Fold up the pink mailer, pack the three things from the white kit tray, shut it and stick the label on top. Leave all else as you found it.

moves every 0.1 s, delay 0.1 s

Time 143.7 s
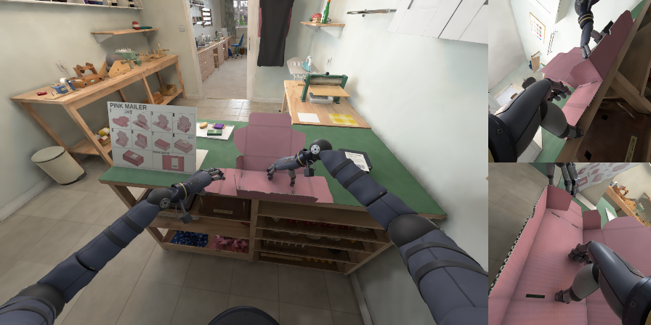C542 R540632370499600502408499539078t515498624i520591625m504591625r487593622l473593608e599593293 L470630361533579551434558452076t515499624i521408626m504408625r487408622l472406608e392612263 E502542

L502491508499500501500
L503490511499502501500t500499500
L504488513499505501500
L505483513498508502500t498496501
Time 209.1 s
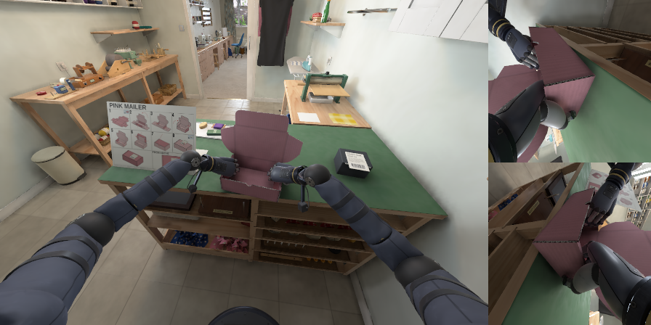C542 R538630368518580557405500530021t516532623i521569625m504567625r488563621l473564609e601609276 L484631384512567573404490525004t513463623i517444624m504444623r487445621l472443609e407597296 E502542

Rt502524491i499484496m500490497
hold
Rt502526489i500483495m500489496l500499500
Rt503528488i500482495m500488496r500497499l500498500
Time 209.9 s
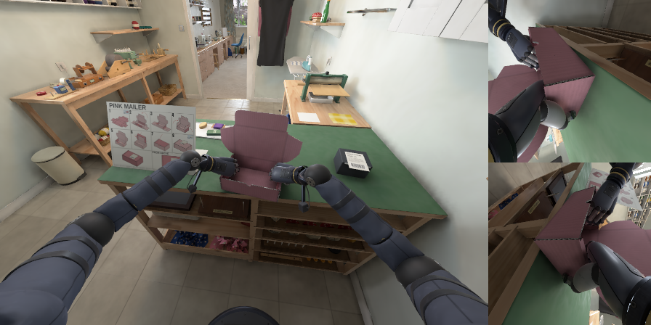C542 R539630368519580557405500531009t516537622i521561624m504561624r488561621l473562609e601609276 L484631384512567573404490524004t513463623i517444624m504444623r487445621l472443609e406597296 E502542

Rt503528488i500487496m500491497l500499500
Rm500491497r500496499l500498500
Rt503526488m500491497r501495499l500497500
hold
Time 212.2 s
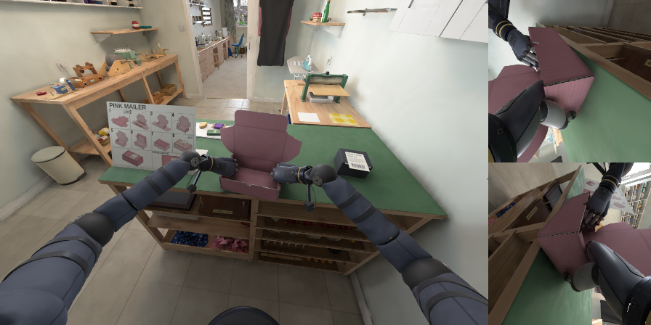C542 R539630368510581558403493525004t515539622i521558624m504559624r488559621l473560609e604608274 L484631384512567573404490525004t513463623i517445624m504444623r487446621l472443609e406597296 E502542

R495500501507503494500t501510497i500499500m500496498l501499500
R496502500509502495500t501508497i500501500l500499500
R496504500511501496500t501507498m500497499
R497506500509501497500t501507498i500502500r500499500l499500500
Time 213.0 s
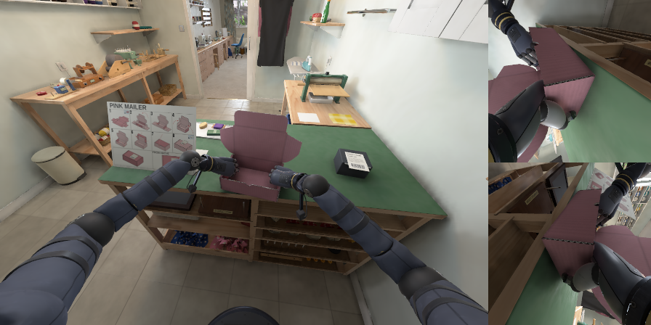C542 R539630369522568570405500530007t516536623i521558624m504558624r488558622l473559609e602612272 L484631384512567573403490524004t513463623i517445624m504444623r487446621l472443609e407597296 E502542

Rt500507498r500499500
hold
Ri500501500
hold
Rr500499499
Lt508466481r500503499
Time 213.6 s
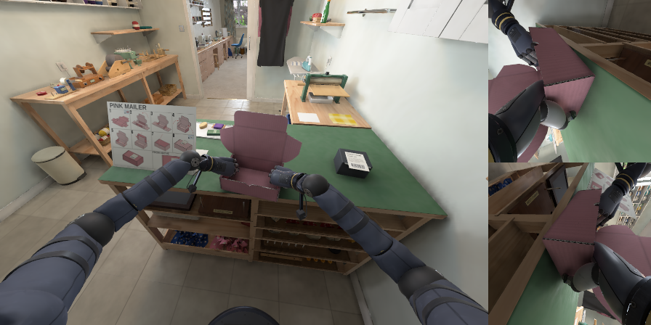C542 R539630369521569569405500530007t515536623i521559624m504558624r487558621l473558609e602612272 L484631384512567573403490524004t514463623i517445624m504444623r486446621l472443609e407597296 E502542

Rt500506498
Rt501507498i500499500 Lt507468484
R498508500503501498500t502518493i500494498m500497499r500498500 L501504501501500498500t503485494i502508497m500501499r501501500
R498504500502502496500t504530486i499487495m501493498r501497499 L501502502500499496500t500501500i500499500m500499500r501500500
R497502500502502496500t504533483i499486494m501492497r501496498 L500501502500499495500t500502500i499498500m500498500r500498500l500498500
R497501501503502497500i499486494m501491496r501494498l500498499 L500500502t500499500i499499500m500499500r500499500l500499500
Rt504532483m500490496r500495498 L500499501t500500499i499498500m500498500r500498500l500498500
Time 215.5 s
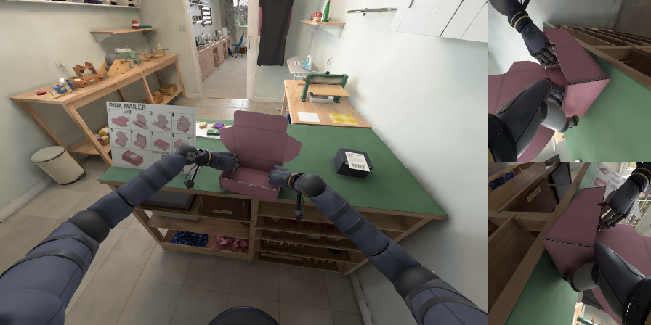C542 R539630368527568569406504533004t516538623i521556624m504557624r487557621l473557609e600613271 L483620382512571569403494523028t515475625i521432625m504432625r487431621l473429609e404592297 E502542

R501499507501501500500 L494477490491496501500t500501500i500499500m500499500r500499500l500499500
R504499513501502500500 L492481490490493500500i500499500m500499500r500499500l500498500
R508500519501502500500 L491482489490490498500t500501500i500499500m500499500l500499500
R510500525501503501500 L489483488490486497500r500499500
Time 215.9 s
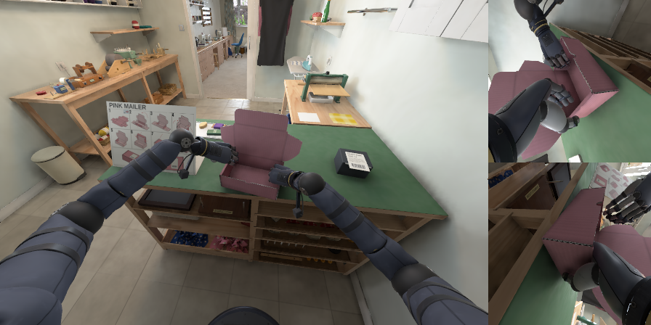C542 R539630371528567568406504534004t516538623i521556624m504557624r487557621l473557608e599613273 L481611377508579561402496518031t515476625i521430625m504430625r487430621l473428609e402588299 E502542

R512500528501503500500 L488485487489484497500i500499500
R512499530501503500500m501490495l501500500 L487487487489484497500t500501500m500499500l500499500
R512500531501504500500 L487489487490484496500
R513500531501504500500 L487491486490484496500
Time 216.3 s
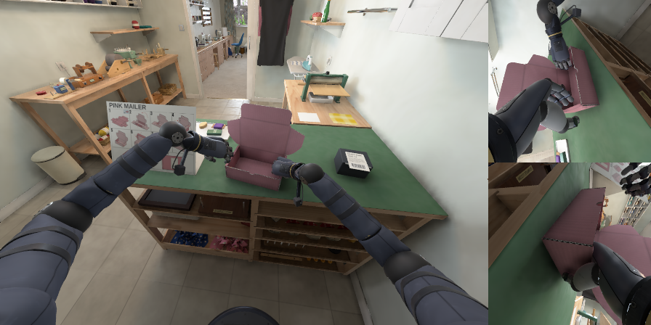C542 R544630382531567567408504538004t516538623i521556624m504557624r487557621l473557608e597610279 L476605372500587549400502496032t515477625i521429625m504429625r487429621l473427609e398585297 E502542

R512499531501504500500 L486493485490483496500
R512500530501503500500 L487496485491483495500
R511500529501503501500 L488499484492484495500
R512500528501503500500 L488501483492484494500
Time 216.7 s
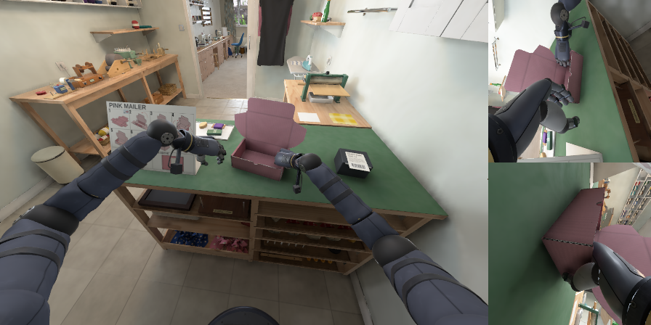C542 R550630397535567565410504544004t516538623i521556624m505557624r487557621l473557609e591605288 L469602364495594534405507469033t515477625i521429625m504429625r487429621l473426609e392584292 E502542

R511499528501503500500 L487501481492484493500
R511500528501503500500 L487502480492484493500e482498482
R511500527501504500500 L488504480493483493500
R511500527501504500500 L488505480493483492500
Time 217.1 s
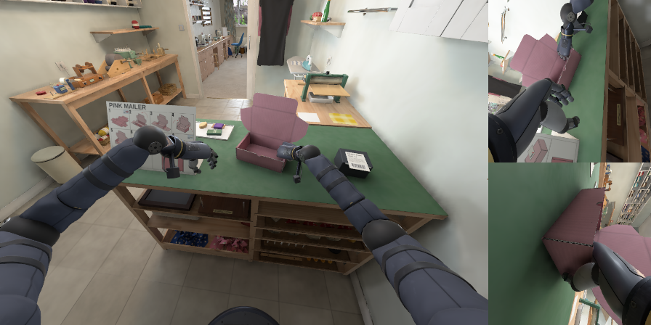C542 R555630408537567564412504547004t516538623i521556624m505557624r487557621l473557609e587601294 L464603356498597524415511449033t515477625i521429625m504429625r487429621l473426609e386584286 E502542

R510500527501503500500 L488504480493483492500
R510500526501503500500 L489504481494484493500
R509500524 L490504482495486494500
R507500518501502500500 L492503486496489495500
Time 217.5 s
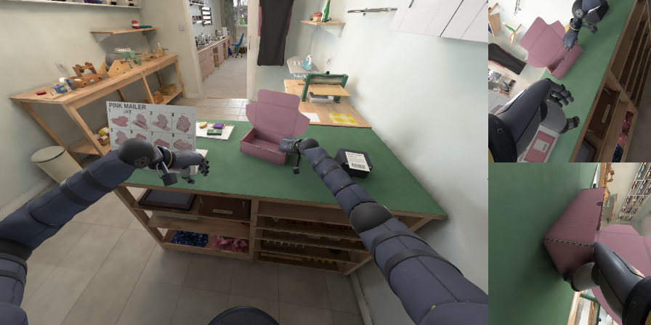C542 R559630419541567562415504552004t516538623i521556624m505557624r487557621l473557609e579593302 L460605348504599515432514428033t515477625i521429625m504429625r487429621l473426609e380584278 E502542

R505500512 L495502491497492496500
R503502507501501500500 L498501495498496498500
R502503503 L499501498
hold
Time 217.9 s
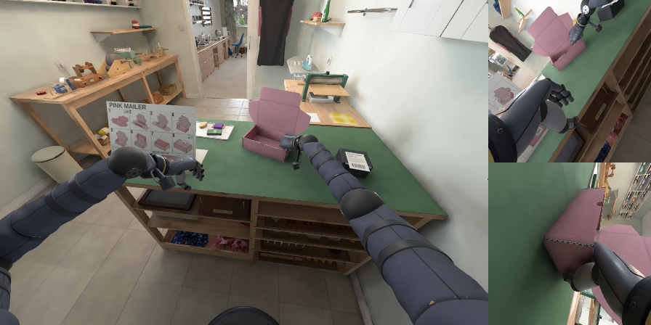C542 R561630425542567561416504554004t516538623i521556624m505557624r487557621l473557609e573587307 L457606343508599511442514420033t515477625i521429625m504429625r487429621l473426609e377584273 E502542

Rm500489494r501495498l499500500
hold
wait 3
L500499500
L499498499
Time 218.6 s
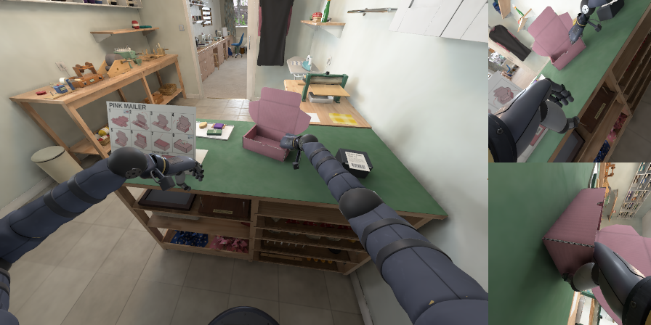C542 R562630425542568561416504554004t516538623i521556624m504557624r488557621l473557609e573587307 L457606343508599511442514420033t515477625i521429625m504429625r487429621l473426609e377583273 E502542

hold
L499499499
hold
hold
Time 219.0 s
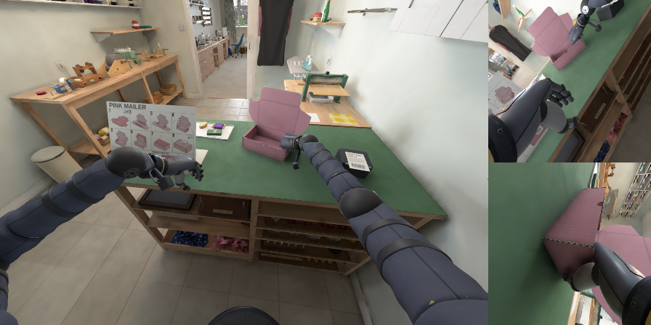C542 R562630425542568561416504554004t516538623i521556624m504557624r488557621l473557609e573587307 L457605343508599511442514420033t515477625i521429625m504429625r487429621l473426609e376583272 E502542

Rt502525489i499490496m501492496r500497499
Rt500509497i500496499m500497499r500499500
Rt500499500i500501500m500501500r500501500l500501500
Rt500498500i500502500m500502500r500502500l500502500
R501501500t500501500i500500499m500500499r500500499l500501500
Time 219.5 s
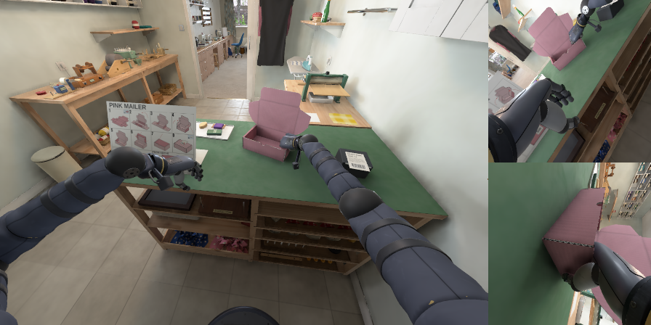C542 R561630425542568561416504554006t516536623i522557624m504557624r488558621l473557609e573587307 L457605343508599511442514420033t515477625i521429625m504429625r487429621l473426609e376583272 E502542

R501499500t500500499i500501500m500501500r500501500l500502500
R500495498500500500500t500495499i500505500m500505500r500506500l500506500
R498477495498500501500t499488500i500513501m500510501r500510501l500509501
R496460492495500503500t499491501i500509501m500506501r500507500l500508500
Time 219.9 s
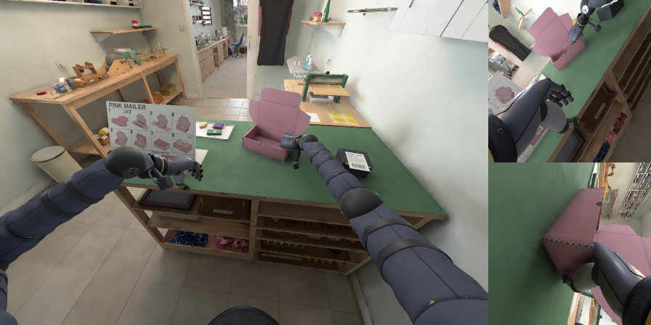C542 R561628425542568560416504554013t516533623i521561624m504561624r488561621l473562609e575587306 L457605342508599511442514420033t515477625i521429625m504429625r487429621l473426609e376583272 E502542

R493458488493500505500t499491501i500509501m500508501r500508500l500510500
R492467484492502506500m500506501r500506500l500508500
R491476481492506508500t500495500i500504500m500506500r500506500l500507500
R490483478493510509500m500504500r500504500l500504500
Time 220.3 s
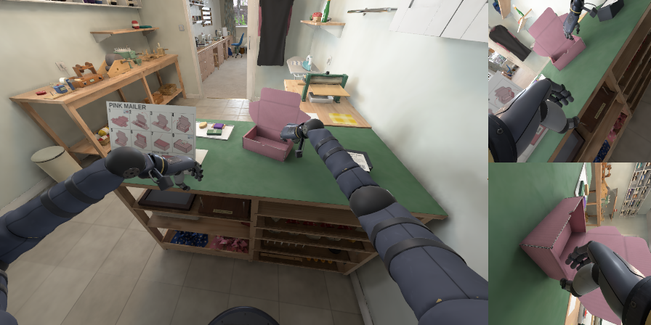C542 R559614420538575554416503554032t515523624i521571625m504570625r488570621l473572609e579584306 L457605343508599511442514420033t515477625i521429625m504429625r487429621l473426609e376583272 E502542

R489489475493513510500t500497501i500503501m500503500r500503500l500503500
R490490474493514511500t500497501i499503501m500504500r500504500l500504500
R490491473494515511500l500503500
R492493471494515511500t500497500i500503500m500503500r500503500l500503500
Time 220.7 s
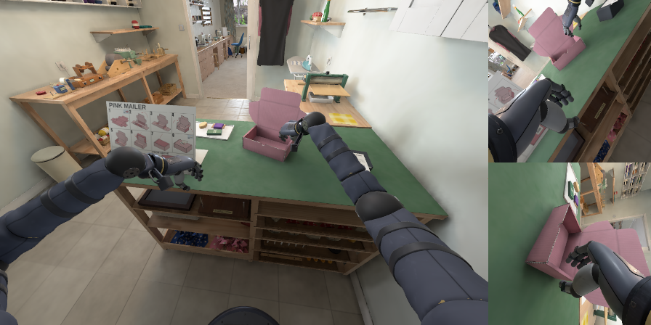C542 R554608409534585540427498568040t515519624i521575626m504574625r488575621l473577609e583588304 L457605342508599511442514420033t515477625i521429625m504429625r487429621l473426609e376583272 E502542

R495495469494514511500
R498495467494512511500t500497500i500503500m500502500r500502500l500502500
R502497466494510509500m500502500r500502500l500502500
R506499465494507508500t500497500i500502500m500503500r500503500l500503500
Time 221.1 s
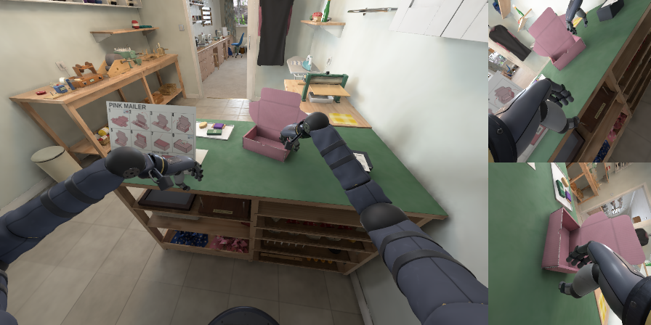C542 R551606395526593526443493582046t515516625i521578626m504577625r488578621l473580609e586593299 L457605342508599511442514420033t515477625i521429625m504429625r487429621l473426609e376583272 E502542

R509500464495504508500
R511500462495503508500t500497500i500503500m500503500r500503500l500502500
R513500459495503508500
R514500457495502508500t500498500i500503500m500502500r500502500l500502500
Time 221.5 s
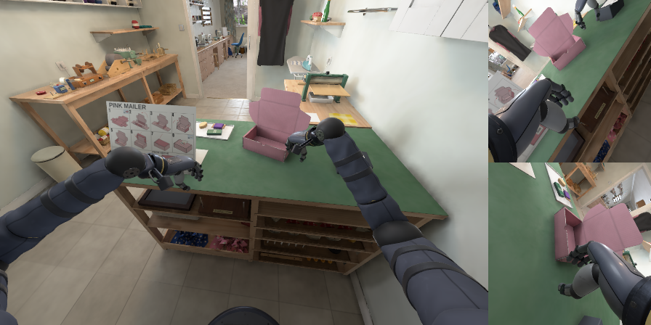C542 R555606379517597518451493587052t515513625i521580626m504580625r488581621l473583609e594599291 L457605342508599511442514420033t515477625i521429625m504429625r487429621l473426609e376583272 E502542

R516501455495502507500
R518502453495502507500t500498500i500502500m500502500r500502500l500502500
R521502451496501507500
R522502450496501507500t500498500i500502500m500502500r500502500l500502500
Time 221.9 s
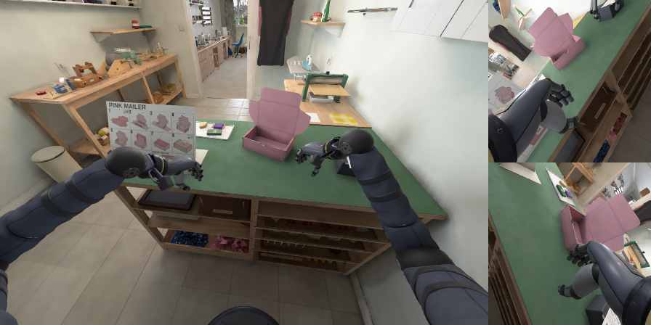C542 R561606360507599511455493589056t515512625i521583626m504582625r488583621l473585609e604604278 L457605342508599511442514420033t515477625i521429625m504429625r487429621l473426609e376583272 E502542

R524503450496500506500
R523503454497500505500
R515501472498499503500
R506500490
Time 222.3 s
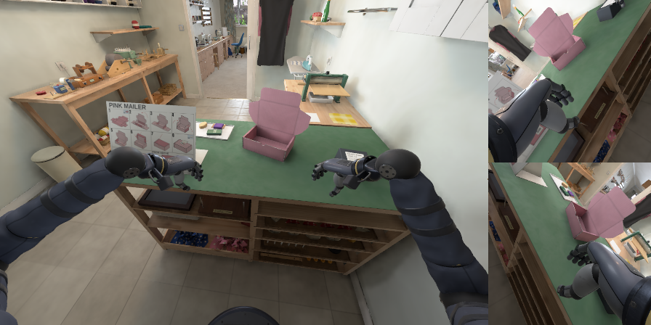C542 R570607339498600507457492590059t515510625i521584626m504584625r488585621l473587609e615606259 L457605343508599511442514420033t515477625i521429625m504429625r487429621l473426609e376583272 E502542

L500501501
R499501501499500500500
hold
hold
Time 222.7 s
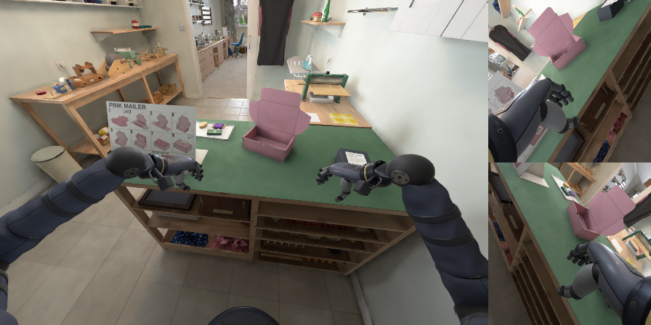C542 R572607336497600506456493590060t515510625i521585626m504584625r488585621l473587609e617606256 L457605342508599511442514420033t515477625i521429625m504429625r487429621l473426609e376583272 E502542

hold
R500500501
E492498
E468493
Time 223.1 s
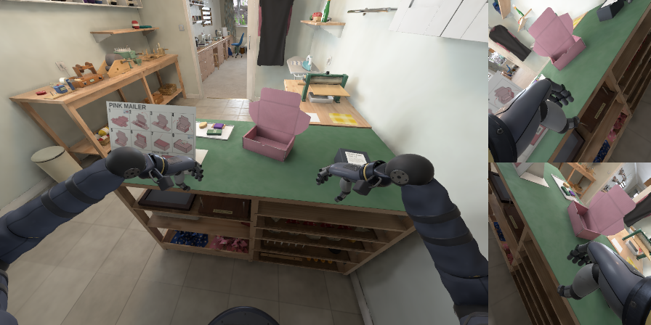C542 R571607337497600506456493590060t515510625i521585626m504584625r488585621l473587609e617606256 L457605342508599511442514420033t515477625i521429625m504429625r487429621l473426609e376583272 E502542

E437487
E412481
E405480
E420483
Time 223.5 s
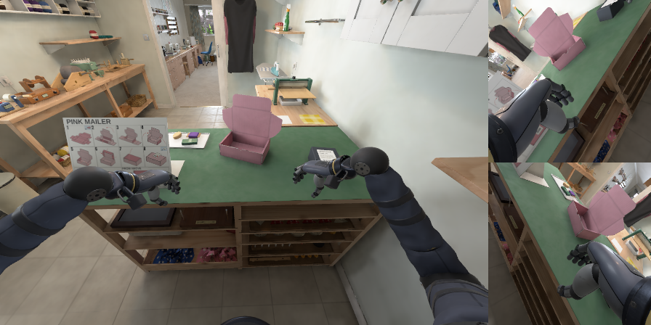C539 R548608349496600505439493579060t515510625i521585626m504584625r488585621l473587609e609607279 L435606331505599513459514410033t515477625i521429625m504429625r487429621l473426609e370584246 E490539

hold
hold
hold
hold
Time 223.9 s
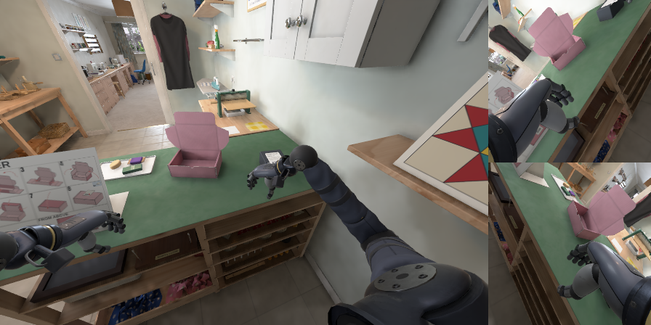C536 R514609356495600504420493559060t515510625i521585626m504584625r488585621l473587609e591608306 L410607308502599514485514402033t515477625i521429625m504429625r487429621l473426609e370585209 E474536

hold
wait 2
B500500502
B500500509
B501500523
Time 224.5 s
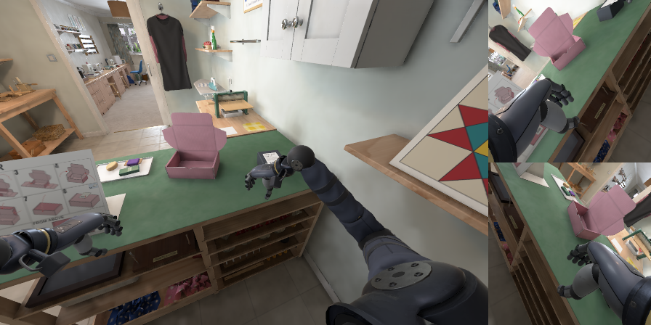C536 R513609356495600504419493559060t515510625i521585626m504584625r488585621l473587609e591608306 L409607308502599514486514402033t515477625i521429625m504429625r487429621l473426609e371585208 E474536

L499500499 B501500538
B502500551
R498500499 L498500499 B502500560
L499500499 B502500568
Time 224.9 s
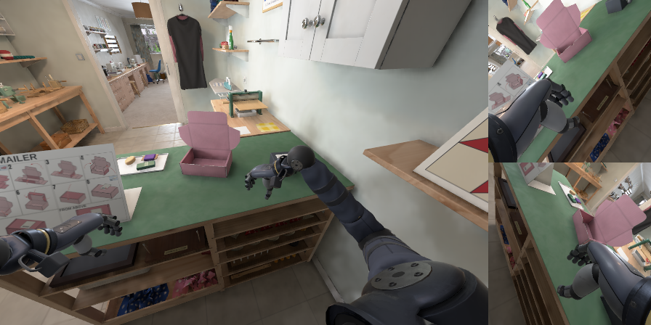C536 R513609356494600504419493559060t515510625i521585626m504584625r488585621l473587609e591608306 L409607308502599513486514402033t515477625i521429625m504429625r487429621l473426609e370585208 E474536

R499499500 B502500573
B502500575
L500500499500499500500 B502500574
B502500570
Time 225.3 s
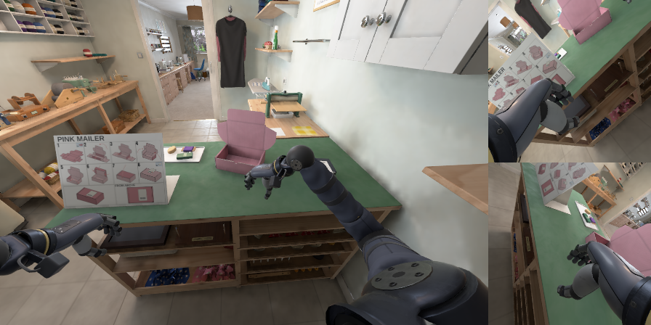C536 R513609356495600504419493559060t515510625i521585626m504584625r488585621l473587609e588608309 L409607308502599514486514402033t515477625i521429625m504429625r487429621l473426609e371585204 E474536

L500499500 B502500562
B502500552
B502500541
L501500501 B501500528
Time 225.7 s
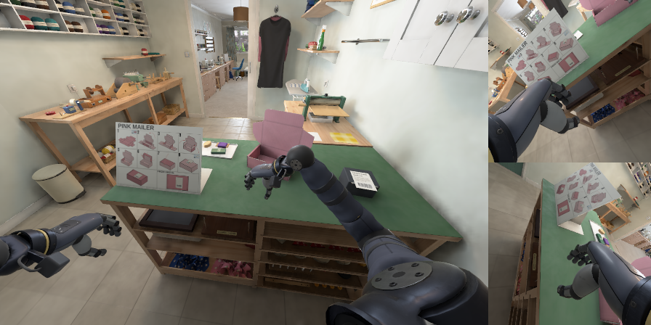C536 R513609356495600504419493559060t515510625i521585626m504584625r488585621l473587609e591608307 L409607308502599514487514402033t515477625i521429625m504429625r487429621l473426609e371585208 E474536

R502500500 B501500513
L502500501500501500500 B505500502
B516500497
B529500496
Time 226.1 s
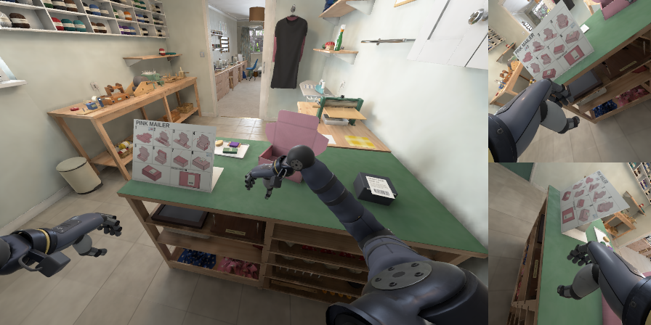C536 R513609357495600504419493559060t515510625i521585626m504584625r488585621l473587609e591608307 L409607308502599514486514402033t515477625i521429625m504429625r487429621l473426609e370585209 E474536

B542500495
R498503504 B552500494
B559500493
B563499493
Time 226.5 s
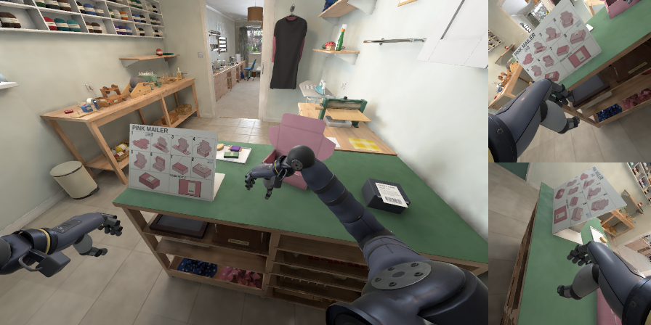C536 R513609356495600504419493559060t515510625i521585626m504584625r488585621l473587609e591608306 L409607308502599514486514402033t515477625i521429625m504429625r487429621l473426609e371585209 E474536

B564499492
L500500500 B561500494
B556500496
B548500495
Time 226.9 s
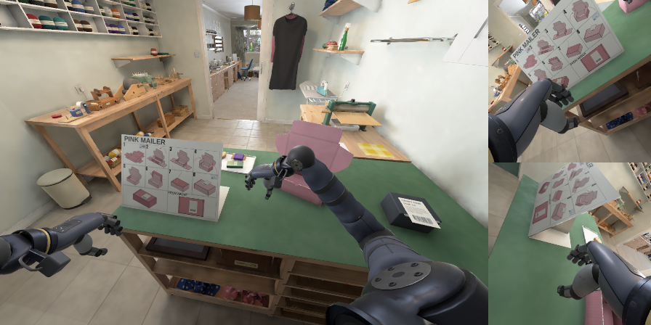C536 R513610356495600504419493559060t515510625i521585626m504584625r488585621l473587609e591608305 L409607308502599513486514402033t515477625i521429625m504429625r487429621l473426609e371585208 E474536

B537500495
B524500497
B511500499
hold
